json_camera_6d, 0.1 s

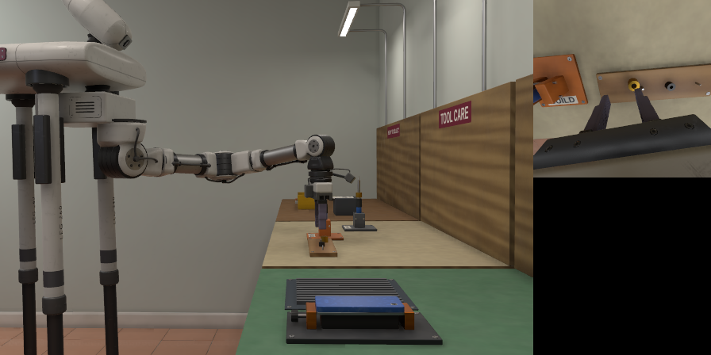R 155 134 1571, 0 100 4, 9 4 -100, 44. Camera 255, -1 -100 -4
{"arm": {"position": [0.155, 0.134, 1.571], "rotation": [0.996, -0.008, 0.093, 0.093, 0.035, -0.995], "gripper": 0.044}}

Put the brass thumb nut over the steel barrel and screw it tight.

{"arm": {"position": [0.160, 0.136, 1.559], "rotation": [0.981, -0.012, 0.196, 0.196, 0.034, -0.980], "gripper": 0.044}}
